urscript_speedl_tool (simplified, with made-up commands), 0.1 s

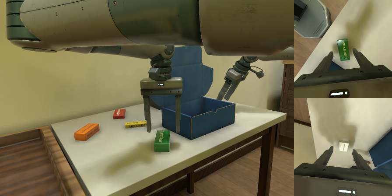R 370 273 1000, -32 88 35, -74 0 -67, 80. L 40 260 633, 0 100 0, -99 0 15, 84. Base. Camera 322, -1 24 97, 100 6 0

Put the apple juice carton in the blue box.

right: speedl(in_tool([0.000, 0.000, 0.000, 0.00, 0.00, 0.00]), a=5)
right: rq_move(95)
left: speedl(in_tool([-0.003, 0.005, 0.077, 0.00, 0.00, 0.00]), a=5)
left: rq_move(88)
set_base([0.000, 0.000, 0.00])
